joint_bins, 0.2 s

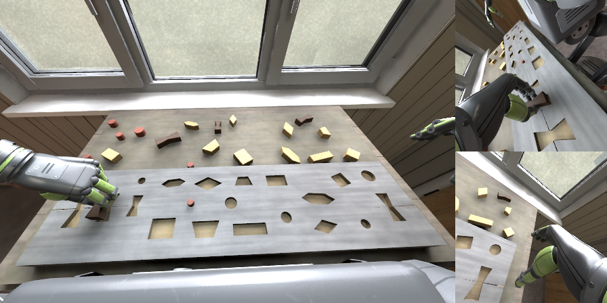R joints 114 113 -75 126 -90 91 -159, 278 -470 161, 1 0 -100, 99 -16 1, 96, tips 15 -12 123, 21 106 124, 4 106 125, -13 107 122, -28 104 102. L joints 86 101 -73 135 131 -77 -56, 234 280 86, 1 -1 -100, -2 100 -1, 10, tips 15 -33 124, 23 -58 126, 5 -59 125, -10 -43 56, -22 -42 51. Torso joints 242. Base. Head -2 51. Camera 95 -3 426, 63 -3 -78, -4 -100 0

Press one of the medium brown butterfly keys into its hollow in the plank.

128 128 128 128 128 128 128 255 128 128 128 128 128 128 128 128 128 128 128 128 128 128 128 125 133 123 129 127 136 126 0 128 128 128 128 128 128 128 128 128 128 128 128 128 128 128 128 128 128 128 128 128
